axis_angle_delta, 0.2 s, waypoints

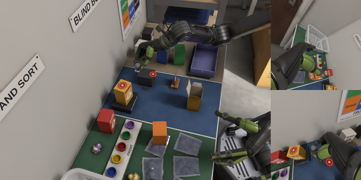R 693 -170 143, 54 46 -70, 57 -82 -10, 8, tips 15 30 125, 16 63 126, 7 44 69, -10 41 61, -21 40 55. L 528 256 257, 87 -44 -22, -35 -87 33, 96, tips 15 12 123, 21 -106 124, 4 -106 125, -13 -107 122, -28 -104 102. Base. Camera 731 528 789, -1 -66 -75, -99 10 -7

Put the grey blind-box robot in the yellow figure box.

right position: -6.7 4.3 5.1; rotation: -0.84 -0.54 0.03 6.5; gripper: 0.0; thumb: 0.0 0.6 -0.1; index: 0.0 -0.5 -0.1; middle: 0.0 0.0 0.1; ring: 0.0 -0.1 0.0; little: 0.0 0.0 0.0
left position: 0.0 -0.1 0.0
base: 0.0 0.0 0.0
